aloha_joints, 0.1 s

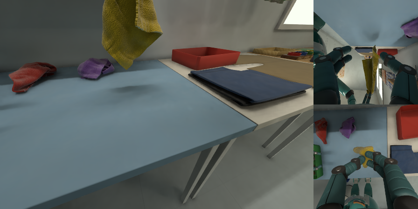R joints 155 60 -90 93 -69 92 -25, 507 -95 421, 38 -1 -92, -1 -100 1, 0, tips 0 -9 146, 12 6 147, -12 7 146. L joints 81 87 -57 95 -36 69 12, 492 219 189, -7 -78 -62, 100 -9 1, 66, tips 0 42 145, 12 -41 147, -12 -41 147. Torso joints 410. Base. Head -20 35. Camera 182 -30 175, 77 -28 -58, -34 -94 0
[1.422, 1.516, -1.000, 1.657, -0.623, 1.211, 0.205, 0.52, 0.000, 0.042, 0.145, 0.012, -0.041, 0.147, -0.012, -0.041, 0.147, 2.698, 1.041, -1.579, 1.620, -1.205, 1.603, -0.435, 0.00, 0.000, -0.009, 0.146, 0.012, 0.006, 0.147, -0.012, 0.007, 0.146, 0.410, 0.000, 0.000, 0.000, -0.349, 0.619]

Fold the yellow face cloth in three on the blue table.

[1.420, 1.517, -0.998, 1.672, -0.619, 1.193, 0.218, 0.52, 0.000, 0.043, 0.146, 0.012, -0.041, 0.147, -0.012, -0.040, 0.147, 2.703, 1.030, -1.585, 1.613, -1.207, 1.611, -0.400, 0.00, 0.000, 0.002, 0.141, 0.012, -0.002, 0.144, -0.012, 0.001, 0.143, 0.410, 0.000, 0.000, 0.000, -0.348, 0.619]
